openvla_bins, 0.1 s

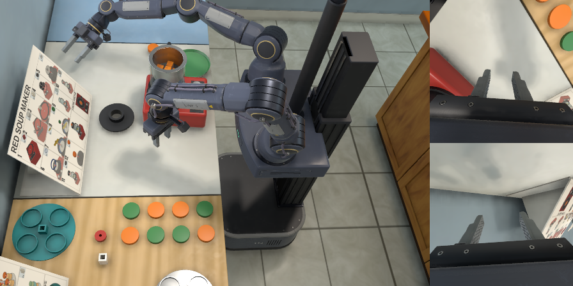R -549 -340 1632, -63 77 -5, 75 59 -31, 64. L -171 -14 1375, -9 54 84, -66 60 -46, 38. Base. Camera 2168, 9 -54 -83

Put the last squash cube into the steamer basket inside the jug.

143 118 129 133 133 126 149 128 128 128 128 128 128 89 128 128 128
